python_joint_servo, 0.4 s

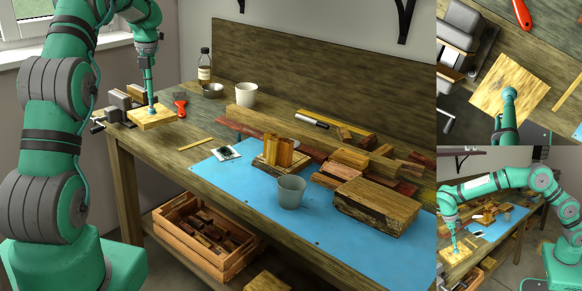R joints -11 36 4 72 -23 80 158, 694 119 900, 0 0 -100, 16 -99 0, 0. Torso joints 474. Camera -345 -423 1429, 83 25 -49, 29 -96 1
arm.servo_j([-0.184, 0.628, 0.075, 1.250, -0.398, 1.404, 2.764])
arm.gripper.move(0.000)
torso.move(0.474)

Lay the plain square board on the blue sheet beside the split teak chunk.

arm.servo_j([-0.125, 0.529, 0.056, 1.303, -0.434, 1.491, 2.664])
